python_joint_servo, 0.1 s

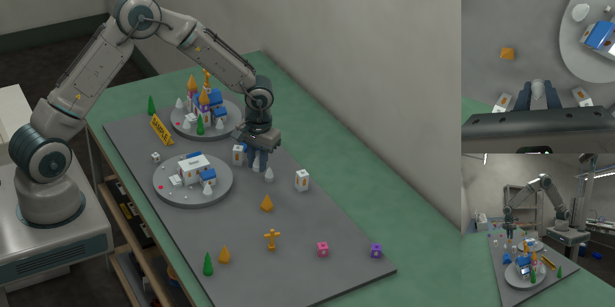R joints -13 41 -27 98 25 46 -57, 599 -48 918, 0 0 -100, -51 86 0, 23. Torso joints 542. Base. Camera -89 -1307 2052, 35 71 -61, 90 -44 0
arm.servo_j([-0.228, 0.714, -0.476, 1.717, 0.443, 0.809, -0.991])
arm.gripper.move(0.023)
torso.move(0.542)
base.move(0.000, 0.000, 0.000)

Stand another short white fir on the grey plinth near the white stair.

arm.servo_j([-0.323, 0.609, -0.500, 1.861, 0.419, 0.771, -0.939])
arm.gripper.move(0.000)
